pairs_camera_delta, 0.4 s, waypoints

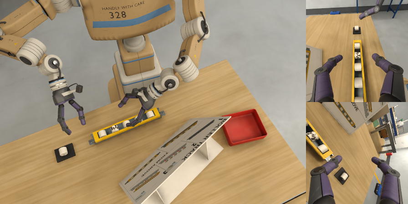R -285 89 904, 34 93 16, -29 26 -92, 76, tips 0 -47 146, 0 46 147. L -112 50 983, -73 57 38, -39 -81 44, 76, tips 0 47 146, 0 -45 147. Base. Camera 1024, -4 -47 -88

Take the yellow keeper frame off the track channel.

R: position x=+2 y=+18 z=+34 rotation rx=-0.7 ry=-1.2 rz=-0.5 grip=+1 thumb thumb_x=+0 thumb_y=+0 thumb_z=+0 index index_x=+0 index_y=+0 index_z=+0 | L: position x=+2 y=+19 z=+36 grip=+1 thumb thumb_x=+0 thumb_y=-1 thumb_z=+0 index index_x=+0 index_y=+1 index_z=+0
